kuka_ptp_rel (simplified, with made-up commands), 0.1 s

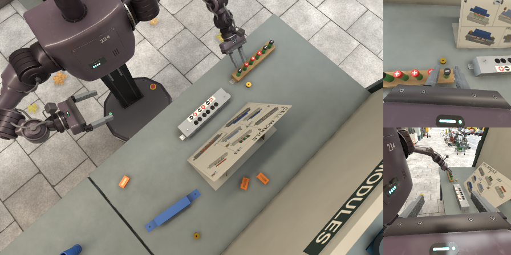R joints 0 62 30 144 -62 43 -112, 305 -102 1184, 3 95 -33, 99 3 16, 110. L joints 104 136 -116 123 -34 -3 -110, 367 509 942, 76 0 -65, 1 -100 0, 34. Torso joints 728. Base. Camera 715 -10 1976, -21 14 -97, 57 82 0

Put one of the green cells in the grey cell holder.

R: PTP_REL {A1 0.03, A2 0.04, A3 -0.06, A4 -0.01, A5 0.04, A6 -0.02, A7 0.02}
L: PTP_REL {A1 0.05, A2 -0.17, A3 -0.43, A4 -0.16, A5 0.36, A6 -0.11, A7 -0.14}
